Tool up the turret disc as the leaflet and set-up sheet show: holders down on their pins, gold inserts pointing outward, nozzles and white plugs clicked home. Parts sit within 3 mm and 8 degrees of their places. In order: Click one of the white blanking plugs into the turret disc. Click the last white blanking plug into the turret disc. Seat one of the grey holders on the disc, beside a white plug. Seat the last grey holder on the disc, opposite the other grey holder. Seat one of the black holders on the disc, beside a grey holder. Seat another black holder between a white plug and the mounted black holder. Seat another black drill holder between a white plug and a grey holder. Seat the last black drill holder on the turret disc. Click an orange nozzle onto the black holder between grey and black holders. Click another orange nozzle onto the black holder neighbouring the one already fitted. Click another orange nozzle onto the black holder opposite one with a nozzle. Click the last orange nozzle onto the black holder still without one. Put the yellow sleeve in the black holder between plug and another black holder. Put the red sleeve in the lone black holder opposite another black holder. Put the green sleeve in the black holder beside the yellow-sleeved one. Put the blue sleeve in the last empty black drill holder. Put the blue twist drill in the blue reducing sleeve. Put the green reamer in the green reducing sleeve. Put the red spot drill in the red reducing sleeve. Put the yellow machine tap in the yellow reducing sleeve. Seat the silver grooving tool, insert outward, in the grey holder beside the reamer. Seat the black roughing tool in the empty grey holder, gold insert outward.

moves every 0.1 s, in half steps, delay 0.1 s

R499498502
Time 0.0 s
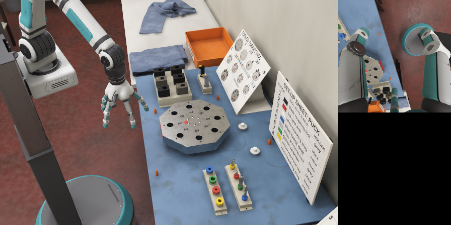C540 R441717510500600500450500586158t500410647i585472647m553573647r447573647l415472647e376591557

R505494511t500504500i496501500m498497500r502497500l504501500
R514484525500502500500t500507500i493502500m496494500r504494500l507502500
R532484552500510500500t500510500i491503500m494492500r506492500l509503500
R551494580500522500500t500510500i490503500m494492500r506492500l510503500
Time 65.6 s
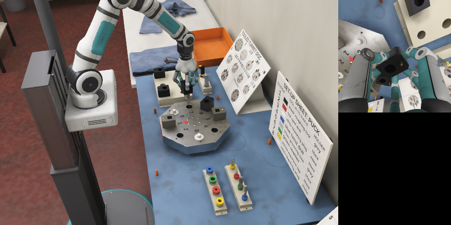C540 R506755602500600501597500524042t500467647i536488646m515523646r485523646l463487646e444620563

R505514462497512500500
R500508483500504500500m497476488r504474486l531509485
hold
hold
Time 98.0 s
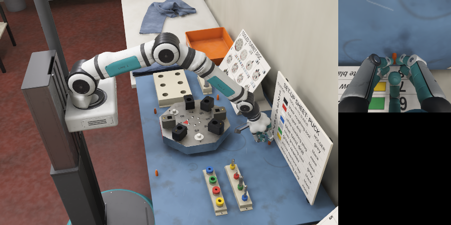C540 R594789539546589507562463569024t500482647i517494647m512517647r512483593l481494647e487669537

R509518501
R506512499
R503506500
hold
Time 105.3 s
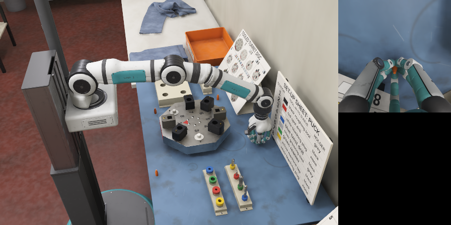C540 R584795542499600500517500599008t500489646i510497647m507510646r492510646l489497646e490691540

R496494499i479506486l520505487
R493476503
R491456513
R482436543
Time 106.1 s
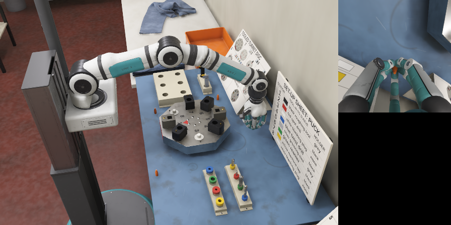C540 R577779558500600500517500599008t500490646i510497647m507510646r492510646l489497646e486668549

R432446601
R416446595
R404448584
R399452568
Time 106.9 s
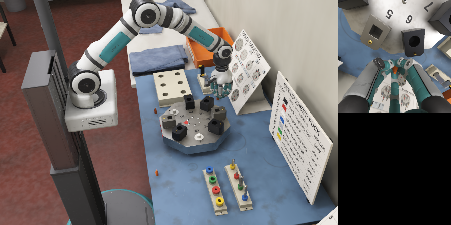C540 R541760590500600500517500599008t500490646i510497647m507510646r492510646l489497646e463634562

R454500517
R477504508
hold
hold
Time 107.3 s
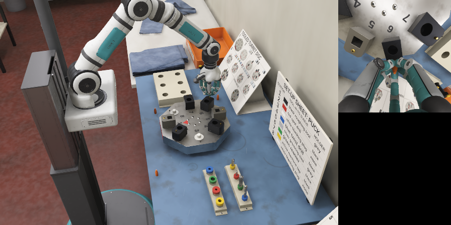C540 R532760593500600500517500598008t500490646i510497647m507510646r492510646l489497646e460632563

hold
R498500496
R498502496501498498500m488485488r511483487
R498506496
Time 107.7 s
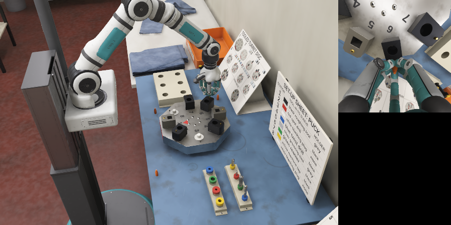C540 R532761593500600500517500599008t500490646i510497647m507510646r492510646l489497646e460632563

R500508497
R500508497
R498508499
R498508499
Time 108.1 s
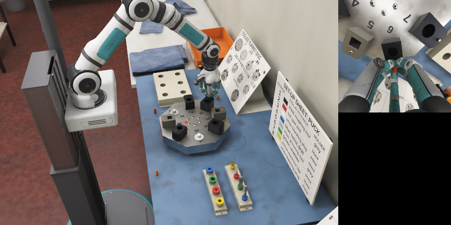C540 R532763593500600500516500599008t500490646i510497647m507510646r492510646l489496646e461633563

R498510499
R498514499
R498516499
R498514499
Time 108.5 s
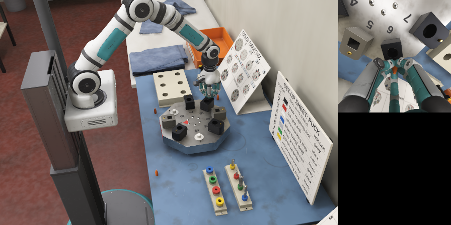C540 R532764593500600500516500599007t500490646i510497647m507510646r492510646l489496646e462634564

Ri480505487r512484488
hold
R498506499
R498504499
R498502499
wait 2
R498500499t500507496i489503494m494492495r507492495l510503495
Rt500501500i499500500m500499500r500499500l501500500
Rt500499500i501500500m500501500r500501500l499500500
R498498499m500501499r500501499
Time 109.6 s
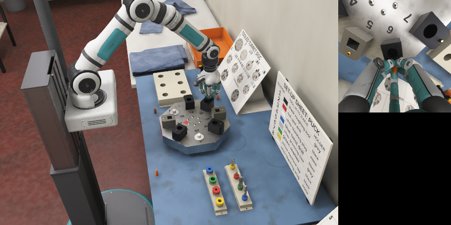C540 R532764593500600500516500599010t500488647i512497648m508511647r491511647l487496647e462633563

Rt500500499i500500499m500501499r500501499l500500499
R498494499t500499499i501500499m501501499r499501499l499500499
R498478499t500495499i505498499m503504500r497504500l496499499
R500462500t500490499i510497499m505507500r495507500l491497499
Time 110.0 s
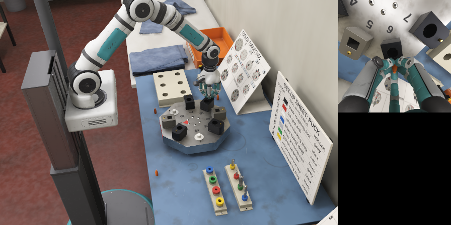C540 R533762593500600500516500599014t500486647i514496647m509512646r490512646l486495646e461633563

R504454512t500488500i512496500m507509501r494509501l490497500
R511458527i509497501
R518486544t500496501i504498501m503503501r498504501
R526518560i501499500r500501500
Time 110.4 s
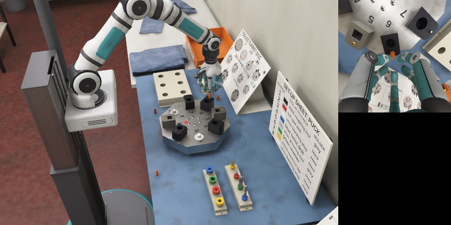C540 R535755599500600500516500599035t500474647i524493647m515521647r485521647l477492646e460632565

R532546576
R534560585
R534570587
R533572582500502500500
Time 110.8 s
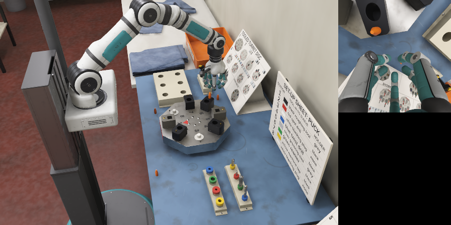C540 R542768617500600500516500599035t500474647i524492647m515520647r485521647l476492646e468648576

R527576566
R518574547501500498500
R509560526
R503542510
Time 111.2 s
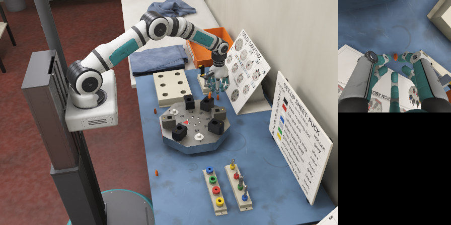C540 R547783629499600499517501599035t500474647i524492647m515520647r485521647l476492646e473666583

R500520500
hold
hold
hold
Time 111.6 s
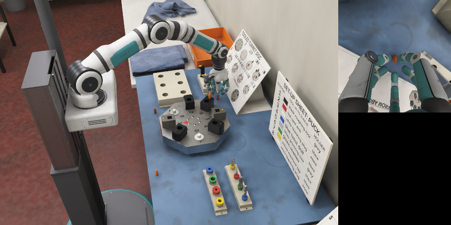C540 R547786629500600500517500599035t500474647i524492647m515520647r485521647l476492646e474668583

R498498499
R498506499t500505500i497501500m498497500r502497500l503501500
R498522499t500506500i495501500m497496500r503496500l504501500
R498534499t500506499m497496500r503496500l504501500
R498536499t500506500i495502500m496495500r503496500l504501500
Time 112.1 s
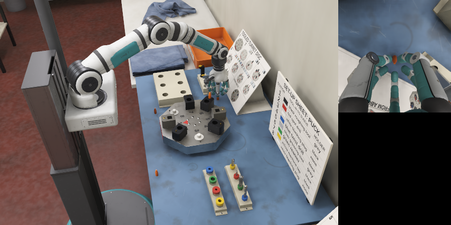C540 R547789629500600500517500599028t500479647i521493647m513518647r487518647l479493646e475671584

R500526497t500506500i495502500m496495500r503496500l504501500
R498518496t500505500i495502500m496495500r503496500l504502500
R498508496t500506500i495502500m496495500r503495500l505502500
R497502498t500506500i495502500m496495500r503495500l505502500
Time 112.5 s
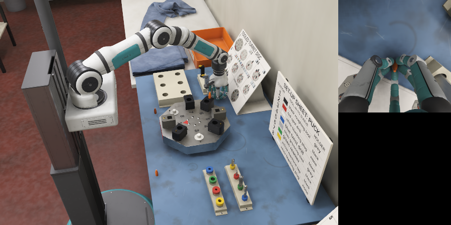C540 R547795629500600500517500599015t500485647i516495647m509513647r490514647l483494647e475675584

Rt500506500i495502500m496495500r503495500l505501500
Rt500500499i494502499m499499499r504495499l505501500
Ri494502499r501499499l505502500
Rt500502498i498501499m498497498r502497498l502501499
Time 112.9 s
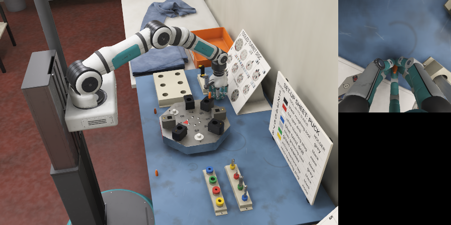C540 R547795629500600500517500599010t500487648i512496648m508511648r492510648l487496647e475675584

Rt500510496i491503494m493489494r506492494l508503495
Rt500515493i484505489m489483489r511485490l514505490
Rt500517490i479507485m486480485r514481485l520506486
Rt500516491i480506487r514482486
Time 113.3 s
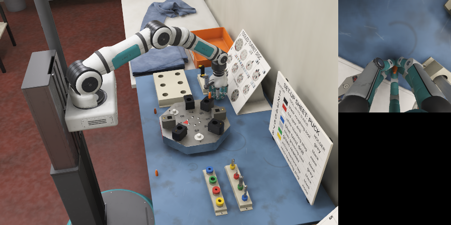C540 R547795629500600500517500599008t500489647i511497647m507510648r492510647l489496647e475675584

hold
Rl518506488
R498488496
R495470494
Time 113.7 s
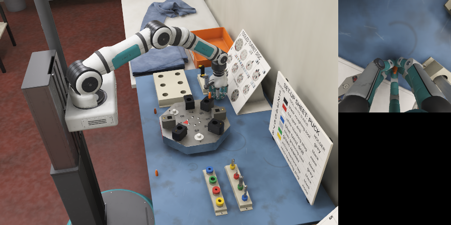C540 R547795629500600500517500599007t500489647i511497647m507510648r492510647l489496646e475674584

R479452485
R457440470
R438432456
R426430446
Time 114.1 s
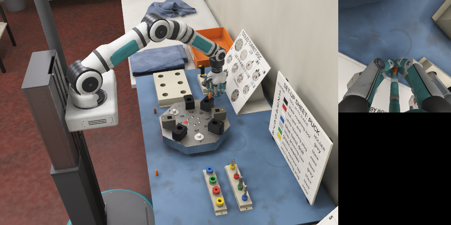C540 R541785625500600500517500599007t500489647i511497647m507510648r492510647l489496646e471657581

R418430443
R416432442
R416432442
R418432440
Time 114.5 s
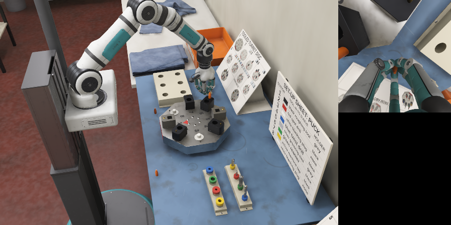C540 R524771613501600500517500599007t500489647i511497647m507510648r492510647l489496646e458635573

R422440443
R434454451
R452476464
R470498477
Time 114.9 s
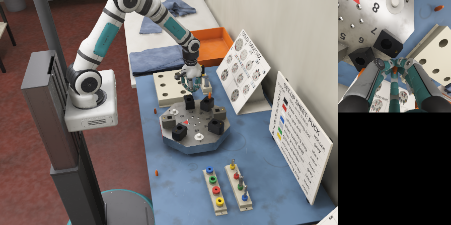C540 R509759602501600500517500599007t500489647i511497647m507510648r492510647l489496646e447622565

R482508487
hold
hold
hold
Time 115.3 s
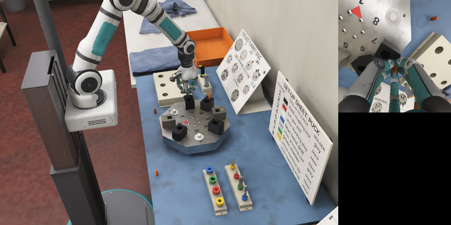C540 R506760600500600500517500599007t500489647i511497647m507510648r492510647l489496646e447622565

R498500496
R498502496
R498506496
R498508496
R498508496
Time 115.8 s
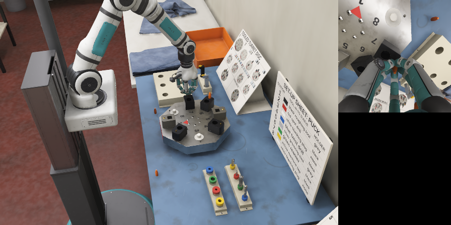C540 R506762599500600500517500599007t500489647i511497647m507510648r492510647l489496646e447623565

R500508497i481507487r515483486l519506487
R500510497
R500512497
R498514499
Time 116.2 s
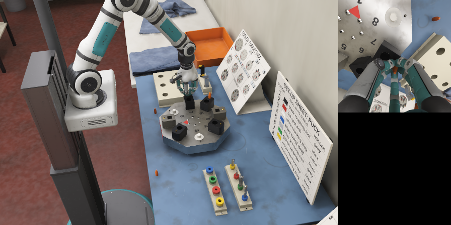C540 R506763599500600500517500599007t500489647i511497647m507510648r493510647l489497646e448623566

R498514499
R500512497
hold
hold
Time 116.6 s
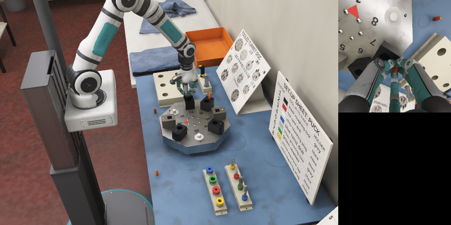C540 R506764599500600500517500599007t500489647i511497647m507510648r493510647l489497646e449624566

R500508497
R498506499
R498504499
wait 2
R500502497t500508496i490504494m493490494r508491494l509503495
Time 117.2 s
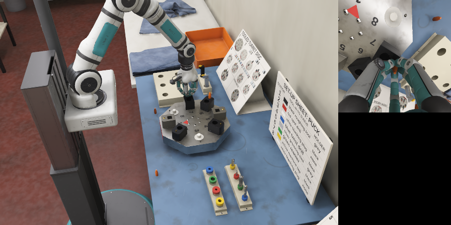C540 R506764599500600500517500599009t500488648i512496647m508511648r492510648l488496647e449624566

Rt500501500i499500500m500499500r500499500l501500500
R500500497t500499500i501500500m500501500r500501500l499500500
Rr500501500
R498500499t500499499i500500499m500500499r500500499l499500499
R497494498i501500499m500500499r499501499
R497478498t500495499i504499499m503504499r497504499l495498499
R494460498t500491499i508497499m505507498r495507499l492497500
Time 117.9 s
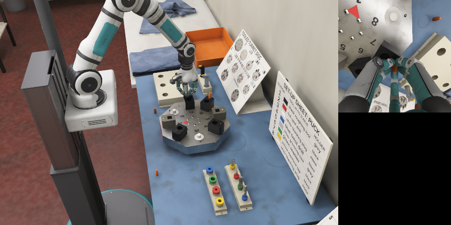C540 R506762599500600500517500599013t500486647i514496646m509512648r491512647l486496646e448623565

R480454501t500490500i510496500m506508499r494508500l489496501
R466460503t500491500i509497501m505507500r495507500l490497501
R447490507t500495500l495498500
R429522511r499502500l498500500
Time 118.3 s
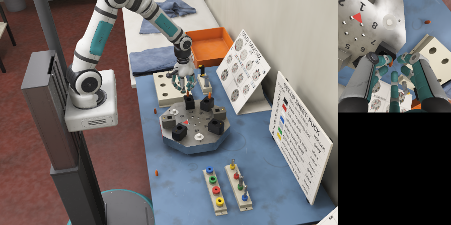C540 R499756600500600500517500599034t500475647i523493647m514520647r485520646l476492646e440618563

R413550513
R405566514
R399572515
R400572513
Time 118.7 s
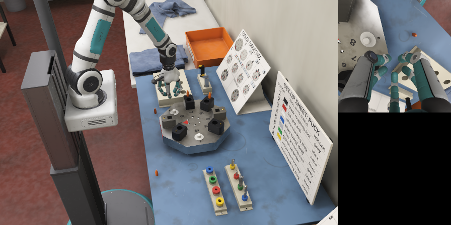C540 R479769604500600499517501599035t500474647i524492647m515521647r485521646l475492646e438619570

R410570510
R425564509
R451552507
R473538503
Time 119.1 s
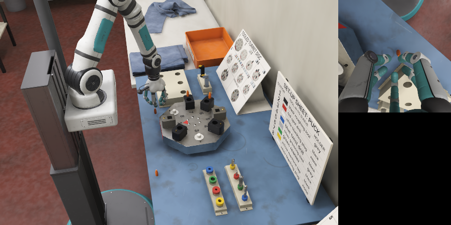C540 R463783606500600499517501599035t500474647i524492647m515521647r485521646l475492646e439625580

R488520499
hold
hold
hold
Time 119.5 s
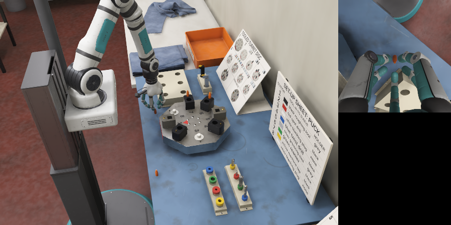C540 R462786606500600500517500599035t500474647i524492647m515521647r485521646l475492646e440627582

R500514500t500504500i496501500m498497500r502497500l503501500
R500532500t500505500i494501500m497495500r503496500l505501500
R500538497t500505500
R500532497t500505500i494502500m497495500r503496500l505501500
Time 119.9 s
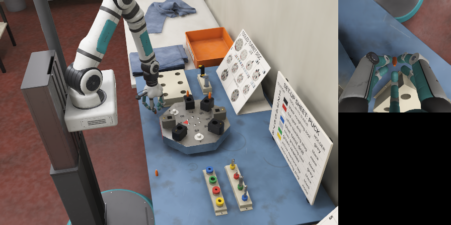C540 R462792606500600500517500599027t500479647i520493647m513517647r487518647l479493647e443631585

R500522497t500505500i494502500m497495500r503496500l505502500
R498514499t500505500i494502500m496495500r503496500l505502500
Rt500505500i494502499m496495499r503496500l505502500
Rt500505500i494502499m496495499r503496500l505502500
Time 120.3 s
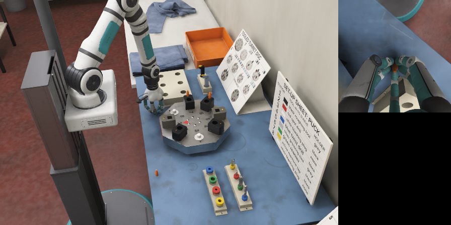C540 R462795606500600500517500599015t500485647i514495647m509512647r490513647l484495647e445634587

Rt500505500i494502500m496495500r503496500l505502500
Rt500505500i495502500m497496500r503495500l506502500
Rt500503498i495502497m497496497r503496497l505501497
Rt500508494i488504491m493490491r507490492l512504492
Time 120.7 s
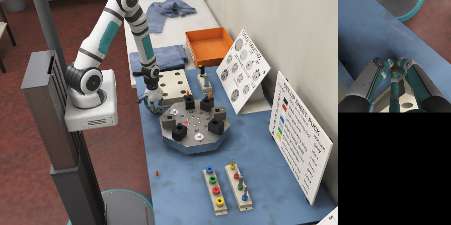C540 R462795606500600500517500599010t500487648i511496648m507510648r492511648l487496648e445634587

Rt500513491i481506486m489484486r511484487l518506487
Rt500514491i480506486m488483486r512484487l519507487
Rt500513492m489484488
Ri481505487
hold
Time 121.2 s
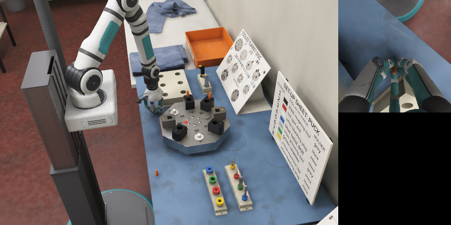C540 R462795606500600500517500599007t500489646i510497646m506509646r493510646l488496646e445634587

R500494497
R498476496
R500452493
R504420483
R510400465
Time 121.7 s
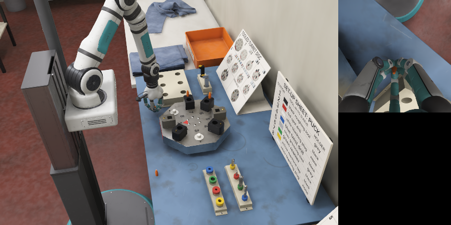C540 R463788606500600500517500599007t500489646i510497646m506509646r493510646l488496646e441626581

R521396439
R531406414
R540426394
R545448380
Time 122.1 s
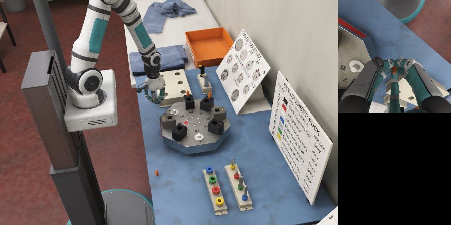C540 R468767591500600501517499599007t500489646i510497646m506509646r493510646l488496646e431613560

R548466372
R547476370
R548480368
R547482370
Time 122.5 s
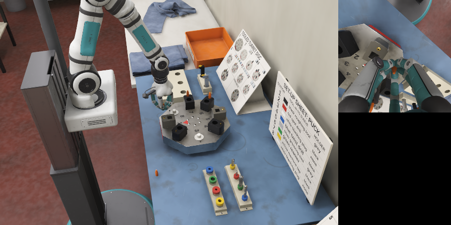C540 R479760565500600501517499599007t500489646i510497646m506509646r493510646l488496646e429610546

R547488374
R541494385
R529506413
R519514445
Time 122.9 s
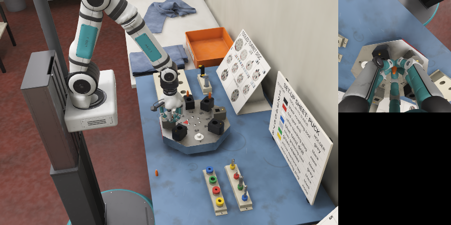C540 R488758540500600501517499599007t500489646i510497646m506509646r493510646l488496646e433611538

R509512472i481504487l518508488
hold
hold
hold
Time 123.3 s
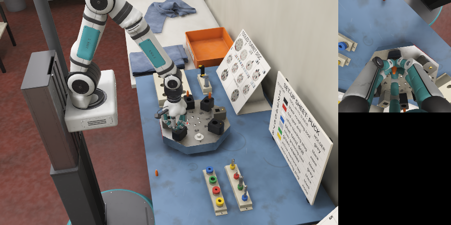C540 R490760535500600500517500599007t500489646i510497646m506509646r493510646l488496646e435612537

R497500498500500497500
R495504497498500496500
R494506498498500496500
R496508499
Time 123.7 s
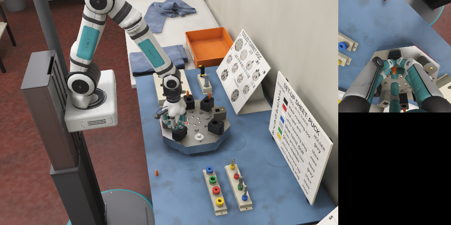C540 R490761535502600499517501599007t500489646i510497646m506509646r493510646l488496646e435612538

R498510499
R500510497
R500510497
R498510499
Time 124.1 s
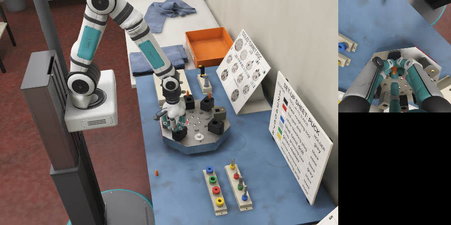C540 R490763535502600499517501599007t500489646i510497646m506509646r493510646l488496646e437613537

R498512499
R500516497t500512493r510485489l518508487
R500514497
Rt500513493i482506488r511484488l518506488
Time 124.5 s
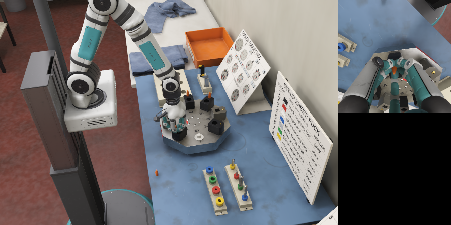C540 R490764535502600499517501599007t500489646i510497646m507509646r493510646l488496646e438613537

hold
R498506499
R498504499
R500502497
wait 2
R498500499t500507496i490503494m494492494r506492494l510503494
Rt500500499i499500500m500499500r500499500l501500500
R500500497t500499500i501500500m500501500r500501500l499500500
